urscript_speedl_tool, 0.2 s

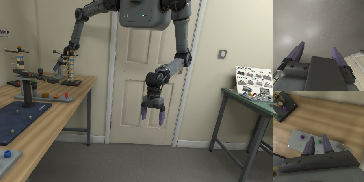R -716 315 1456, -50 82 -28, -49 0 87, 28. L 123 372 749, 9 99 -6, -79 11 60, 94. Base. Camera 1213, 3 29 96, 99 -11 0

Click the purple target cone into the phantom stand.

speedl(in_tool([-0.042, 0.000, 0.060, 0.00, -0.03, 0.00]), a=5) # right
rq_move(178) # right
speedl(in_tool([0.000, 0.000, 0.000, 0.00, 0.00, 0.00]), a=5) # left
rq_move(0) # left
set_base([0.000, 0.000, 0.00])
